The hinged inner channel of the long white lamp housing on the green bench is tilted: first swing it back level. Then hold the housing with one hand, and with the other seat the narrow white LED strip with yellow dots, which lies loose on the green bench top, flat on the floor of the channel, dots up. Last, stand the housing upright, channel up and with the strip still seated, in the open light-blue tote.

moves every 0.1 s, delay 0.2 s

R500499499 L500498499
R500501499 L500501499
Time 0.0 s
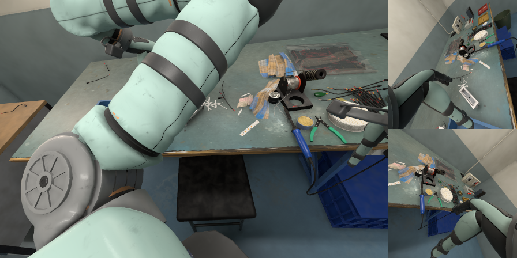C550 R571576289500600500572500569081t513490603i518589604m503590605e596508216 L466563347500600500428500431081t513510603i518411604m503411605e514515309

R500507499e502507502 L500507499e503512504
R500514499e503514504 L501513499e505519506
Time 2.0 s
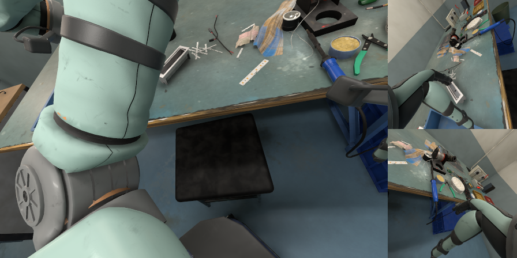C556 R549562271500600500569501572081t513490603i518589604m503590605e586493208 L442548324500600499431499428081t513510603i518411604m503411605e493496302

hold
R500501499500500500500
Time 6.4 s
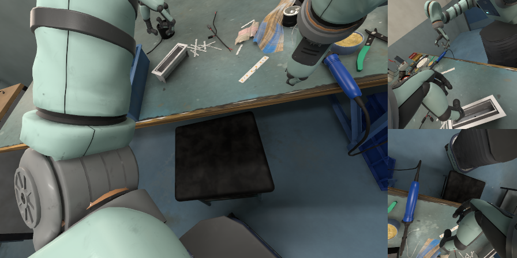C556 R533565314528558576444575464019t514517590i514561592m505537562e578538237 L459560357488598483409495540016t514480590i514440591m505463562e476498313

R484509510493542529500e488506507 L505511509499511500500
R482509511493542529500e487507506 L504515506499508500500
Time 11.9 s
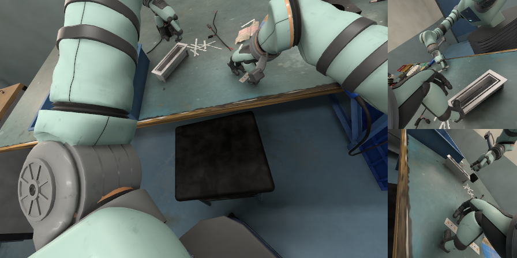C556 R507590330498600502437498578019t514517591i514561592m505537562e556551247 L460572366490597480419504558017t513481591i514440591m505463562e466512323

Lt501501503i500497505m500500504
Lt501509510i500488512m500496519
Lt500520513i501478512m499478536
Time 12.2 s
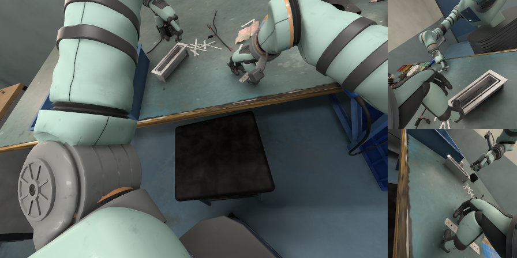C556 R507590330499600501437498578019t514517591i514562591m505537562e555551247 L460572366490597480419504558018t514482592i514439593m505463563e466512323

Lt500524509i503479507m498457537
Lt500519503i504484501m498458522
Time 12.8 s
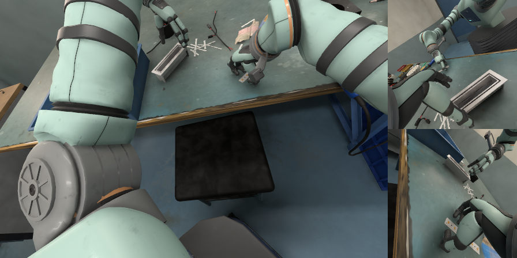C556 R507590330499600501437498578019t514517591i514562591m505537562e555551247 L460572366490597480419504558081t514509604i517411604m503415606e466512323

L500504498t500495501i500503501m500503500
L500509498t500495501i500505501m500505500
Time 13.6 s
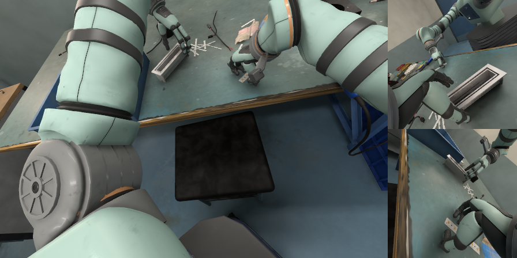C556 R507590330499600501437498578020t514517590i514562591m505537562e555551247 L460578366490597480419504558069t513501604i517420605m504419605e467515324

Lt500494500i500505500m500505500
Rt499500501 L500499498t500494500i500505500m500505500
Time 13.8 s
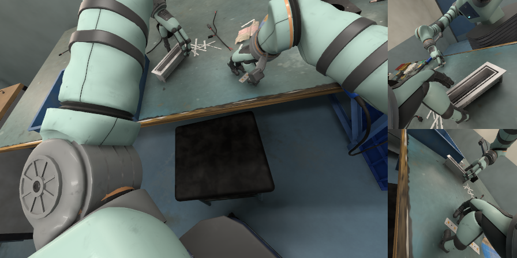C556 R507590330498600502437498578020t514517590i514562591m505537562e555551247 L460580366490597480419504558063t513498604i517423605m504422605e468517325

Lt500495500i500505500m500505500
Lt500495500i500505500m500505500
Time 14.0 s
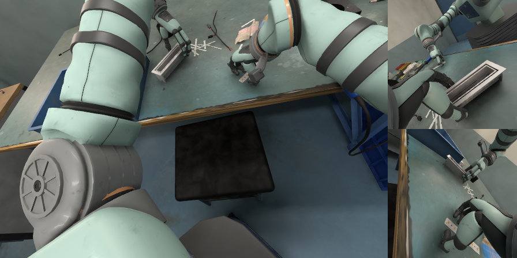C556 R507590330498600502437498578020t514516590i514562591m505537562e556551247 L460580366490597480419504558057t513495604i517426605m504425605e468517325

Lt500495500i500505500m500505500
Lt500496500i500505500m500505500
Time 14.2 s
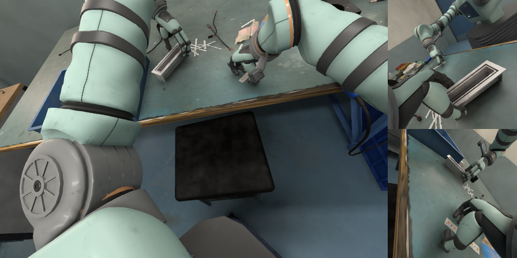C556 R507590330498600502437498578020t514517591i514562592m505537562e556551247 L460580366490597480419504558051t513492604i517429605m504428605e468517325

Lt500496500i500505500m500505500
Rt500504500i500496500 Lt500496500i500505500m500505500
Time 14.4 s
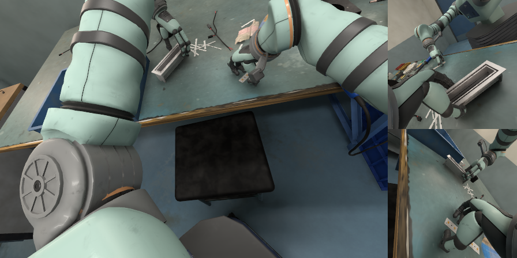C556 R507590330499600501437498578020t514517591i514562592m505537562e556551247 L460580366490597480419504558045t513489604i517432605m504431605e468517325

R500500498t500505500i501495500 Lt500496500i500505500m500505500
Ri501495500 Lt500501500i501500500m500505500
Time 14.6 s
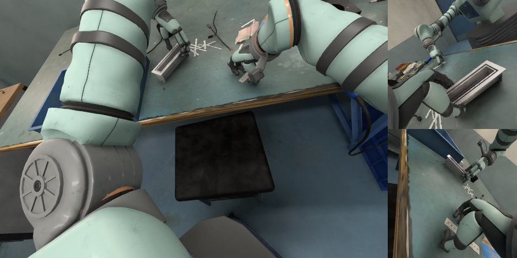C556 R507590330499600501437498578020t514517591i514562592m505537562e556551247 L460580366490597480419504558040t513487604i517435605m504434605e468517325

Ri500495500 Li500499500m500505500
Rt500502500i500495500 Lm500505500
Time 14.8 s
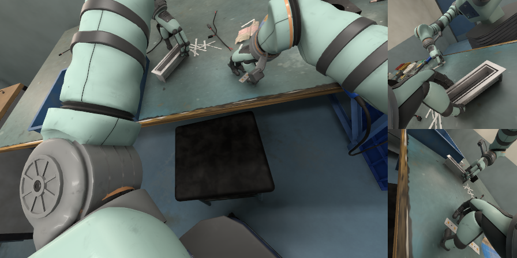C556 R507590330499600501437498578015t514520591i514559592m505537562e555551247 L460580366490597480419504558037t513486604i517437605m504437605e468517325

Rt500502500i500495500 Lt501493499i500504499m500501499
Rt501503500i501495500 Lt501484498i500509499m500502499
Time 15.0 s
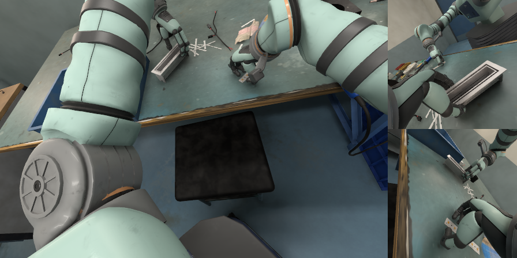C556 R507590330499600501437498578012t514521591i514556592m505537562e555551247 L460580366490597480419504558038t513488604i518436605m504439606e468517325

Rt501503500i501495500 Lt501478496i500513498m500504498
Rt501503500i501495500 Lt501481496m500506498
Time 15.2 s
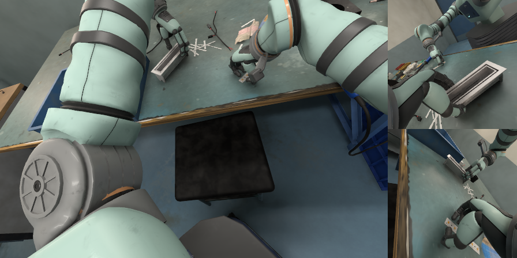C556 R507590330499600501437498578010t514523591i515553592m505536562e556551247 L460580366490597480419504558036t513486604i518437605m504439605e468517325

Rt500503500i500495500 Li499513497m500508498
Rt500503500i500495500
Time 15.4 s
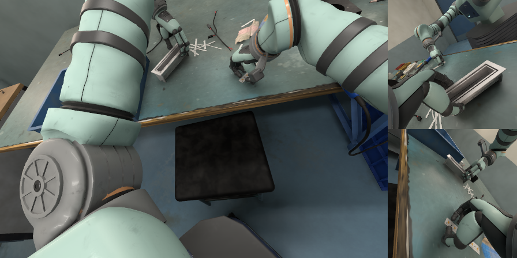C556 R507590330499600501437498578006t515524590i515550591m505536562e555551247 L460580366490597480419504558033t513484604i518438605m504439605e468517325

Rt500501499i500498499
Rt500506497i501494497m500500498
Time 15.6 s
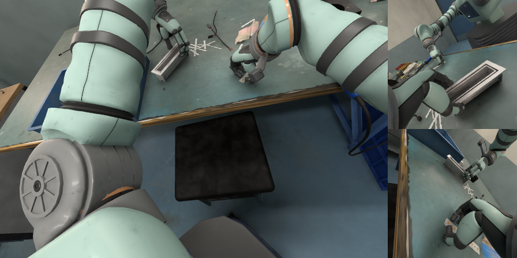C556 R507590330499600501437498578005t515525591i515549592m505536562e556551247 L460580366490597480419504558032t513484604i517439605m504439605e468517325

Rt501510495i502491494m500500497
hold
Rt501512495i502489494m500500497
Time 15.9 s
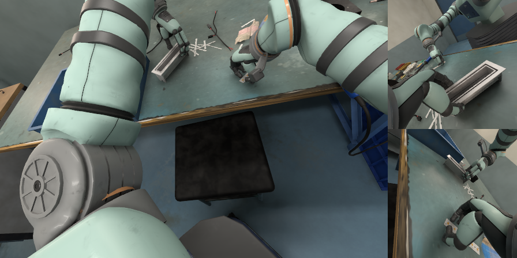C556 R507590330499600501437498578005t514525591i515548592m505536562e556551247 L460580366490597480419504558032t513484604i517439605m504439605e468517325

hold
Rm500500497
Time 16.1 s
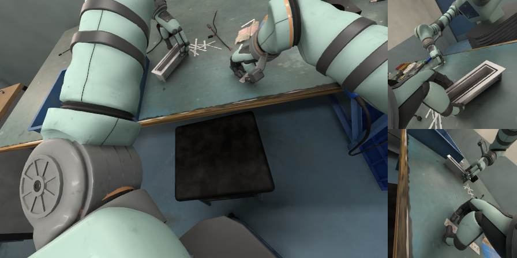C556 R507590330499600501437498578005t515525591i515548592m505537560e556551247 L460580366490597480419504558032t513484604i517439605m504439605e468517325

hold
hold
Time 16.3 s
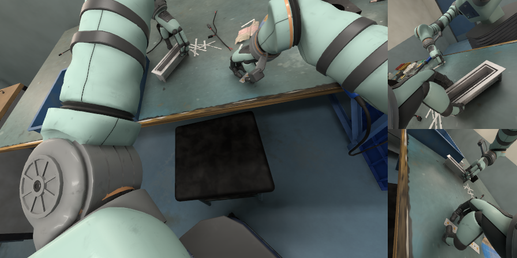C556 R507590330499600501437498578004t515526591i517548592m505537558e555551247 L460580366490597480419504558032t513484604i517439605m504439605e468517325

Rm500500498 Le495502502
Le491499502
R500498498 L500494498
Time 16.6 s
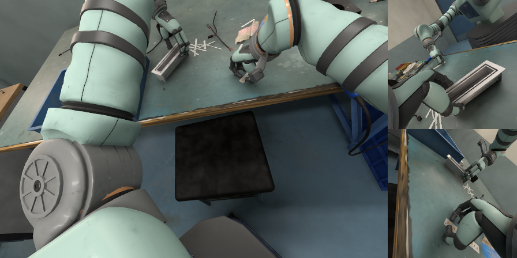C556 R507590330499600501437498578004t515526591i517548592m505537556e555551247 L460580366490597480419504558032t513484604i517439605m504439605e468517325

R500495498m500501498 L501489498
R500492498 L505483496e497492498
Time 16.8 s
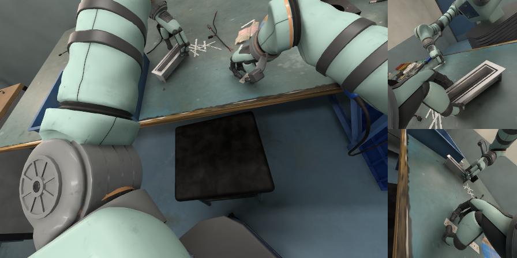C556 R507590330499600501437498578004t515526591i517548592m505537555e555551247 L460580366490597480419504558032t513484604i517439605m504439605e466516325

R500491497 L512480492e504489496
R500489495e502493499 L521479488e515488492
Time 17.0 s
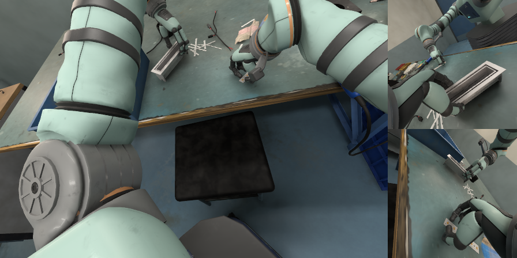C556 R507589330499600501437498578004t515526591i517548592m505537554e556551247 L460578366490597480419504558032t513484604i517439605m504439605e466514324

R502486491 L530480484499501501500e522487488
R504481487 L538484480
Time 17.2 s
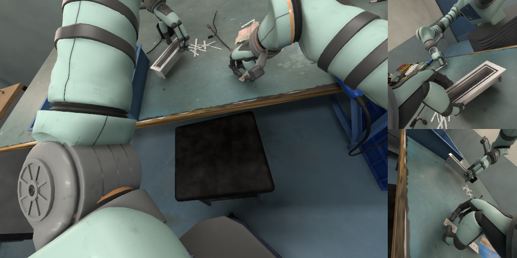C556 R507588330499600501437498578005t515526591i517548592m505538553e556550247 L462575365490598480419504558032t513484604i517439605m504439605e466511322

R504478483 L542491478
R504475480499500501500 L545495477
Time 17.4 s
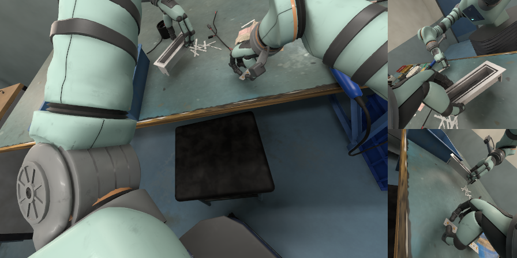C556 R508585329499600501437498578005t515526591i517548592m505538553e558548246 L469571362490597480419503559032t513484604i517439605m504439605e472507319

R505474478499499502500 L546496476
R506473475497497502500 L546497476499501500500
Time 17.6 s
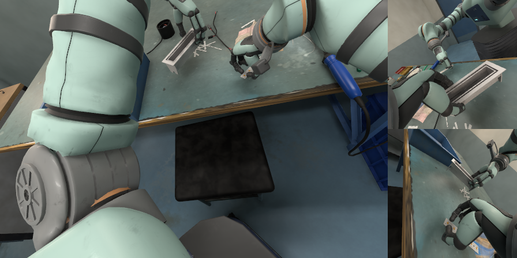C556 R509581326499600502437498578005t515526591i517548592m505538553e562546245 L478569358489597480419503559032t513484604i517439605m504439605e479504315

R506472471495495503500 L546497477
R507471470494494504500 L545496477
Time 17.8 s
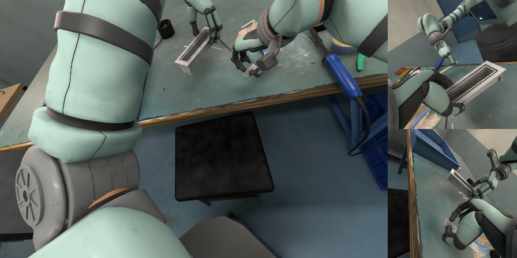C556 R510575321497600501437498578005t515526591i517548592m505538553e567543243 L489568353489597480419503559032t513484604i517439605m504439605e487502310

R508471469494494505500 L545496477e525505481
R507472469494494505500 L546497477500501500500
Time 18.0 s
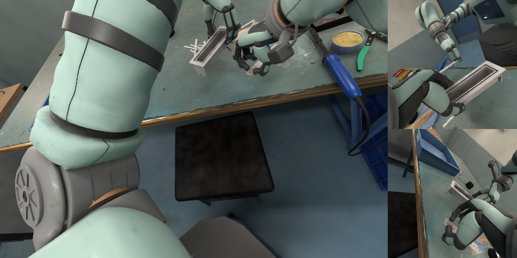C556 R511569315495600498434499576005t515526591i517548592m505538553e571541241 L499568348489597479420503560032t513484604i517439605m504439605e494503305

R507472470494494504500 L546497476
R506478480495495504500 L543497477
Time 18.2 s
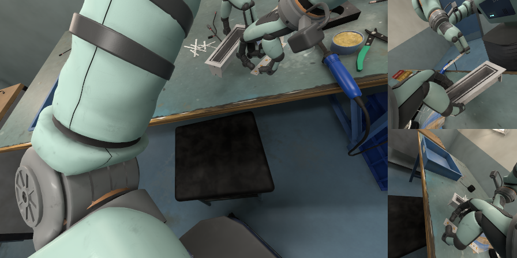C556 R513563308492599493431500573005t515526591i517548592m505538553e575539239 L509568343488597479420503560032t513484604i517439605m504439605e500503300

R503489497496497504500 L539497480499500499500
R500498509497498502500 L531498484
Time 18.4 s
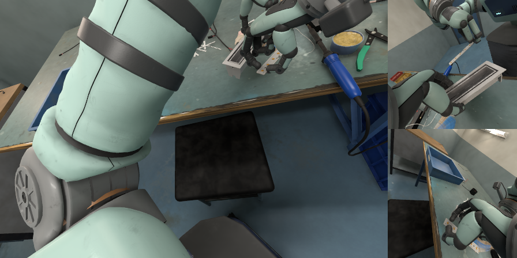C556 R514557302490599489428501570005t515526591i517548592m505538553e579536237 L519567339488597479421503561032t513484604i517439605m504439605e506504295

R498503513498499501500 L521498489
R498503510 L512498493
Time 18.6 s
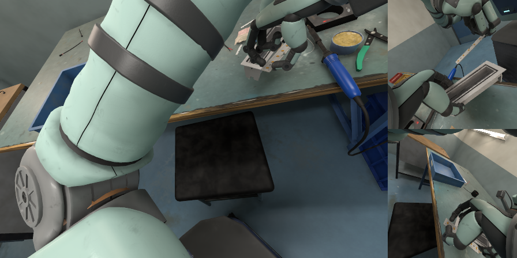C556 R515555301487598486427500568005t515526591i517548592m505538553e579536237 L529567335488597479421503561032t513484604i517439605m504439605e510506291

R499501504500500500500 L506498496500501500500
hold
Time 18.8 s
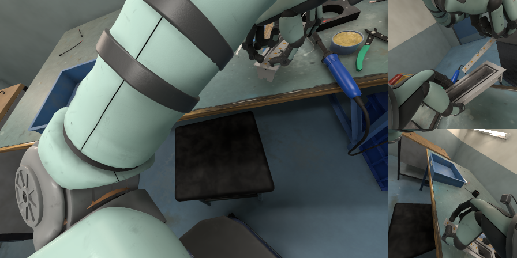C556 R515556304486598483426501567005t515526591i517548592m505538553e576535238 L534567332488597479421504561032t513484604i517439605m504439605e512507288

hold
hold
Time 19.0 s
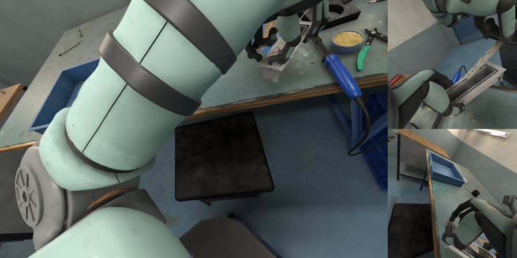C556 R514556305486598483426501567005t515526591i517548592m505538553e575535239 L535567331488597479421504561032t513484604i517439605m504439605e513508288

L499498498
R501499500
R504500505498501502500
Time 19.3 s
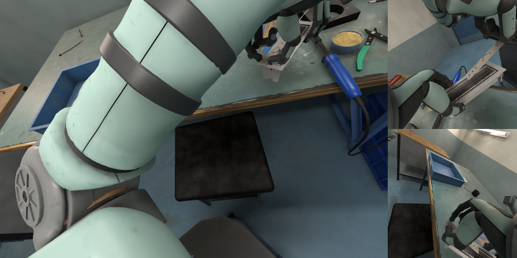C556 R515556305486598483426501567005t515526591i517548592m505538553e575535239 L535567331488597479421504561032t513484604i517439605m504439605e513508288

R507501510496502503500t502512494
R509503512496503503500
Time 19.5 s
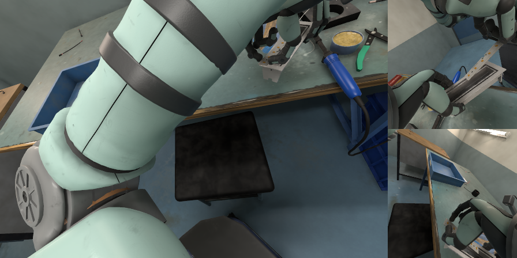C556 R515556306486598483426501567005t515526591i517548592m505538553e575535239 L535567331488597479421504561032t513484604i517439605m504439605e513508288

R509504512497502502500
R508506510498501501500
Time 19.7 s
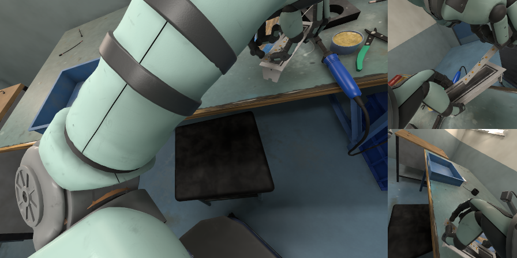C556 R517557309483596479427502568005t516526591i517548592m505538553e572536241 L535567331488597479421504561032t513484604i517439605m504439605e513508288

R507507507
R507507506
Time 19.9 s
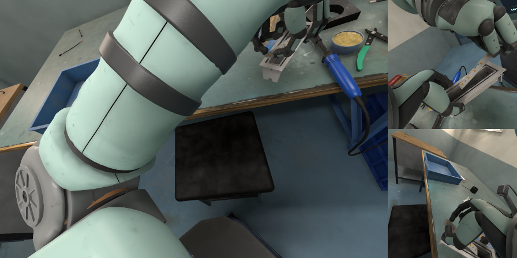C556 R518558311482596478428502569005t516525591i517548592m505538553e571535241 L535567331488597479421504561032t513484604i517439605m504439605e513508288

R506507507 Lt500482496i501512497
R505507506
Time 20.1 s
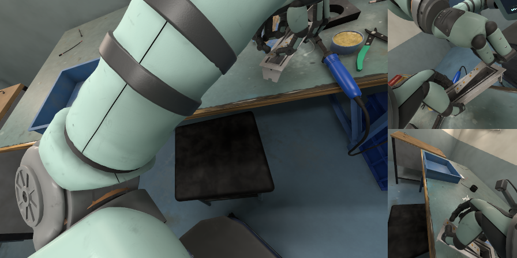C556 R520560313481595477428503569005t516525591i517548592m505538553e570536242 L535567331488597479421504561032t513484604i517439605m504439605e513508288

R505506505
R505505504
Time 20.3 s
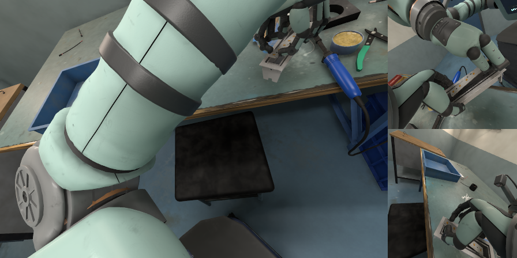C556 R521562315481595477428503569005t516525591i517548592m505538553e568536243 L535567331488597479421504561032t512484604i517439605m504439605e513508288

R504504502
R502501500
